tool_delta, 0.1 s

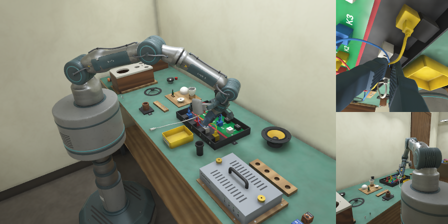R 122 708 1051, -39 86 33, -75 -9 -66, 9. Base. Camera 784, -5 51 86, 100 10 0

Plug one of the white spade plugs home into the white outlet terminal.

R500500500500500500491
